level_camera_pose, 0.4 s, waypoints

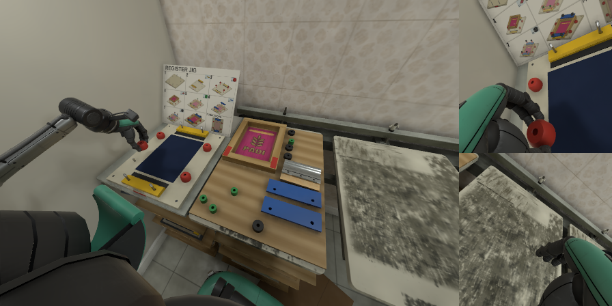R 509 329 87, 2 100 0, 50 -1 87, 96, tips 15 -12 123, 21 106 124, 4 106 125, -13 107 122, -28 104 102. L -351 371 432, 0 100 -1, 3 -1 -100, 30, tips 15 -24 124, 24 -69 125, 6 -69 126, -10 -43 56, -22 -41 51. Base. Head 30 38. Camera 1286, -3 71 71, 100 5 0
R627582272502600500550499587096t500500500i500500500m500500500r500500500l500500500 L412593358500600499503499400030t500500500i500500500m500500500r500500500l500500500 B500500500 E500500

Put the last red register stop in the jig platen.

L398593359500600500550500413015t503482495i499509498m500509496l501500500
